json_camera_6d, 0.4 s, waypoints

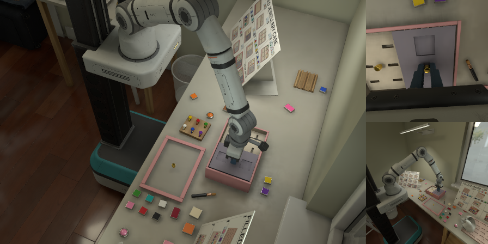R 187 133 1389, 0 60 80, -39 74 -55, 12. Base. Camera 1279, 0 -60 -80
{"arm": {"position": [0.187, 0.133, 1.389], "rotation": [0.922, 0.312, -0.229, -0.387, 0.740, -0.551], "gripper": 0.012}, "base": [0.000, 0.000, 0.000]}

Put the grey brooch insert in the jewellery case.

{"arm": {"position": [0.186, 0.137, 1.391], "rotation": [0.922, 0.311, -0.230, -0.387, 0.739, -0.552], "gripper": 0.000}, "base": [0.000, 0.000, 0.000]}
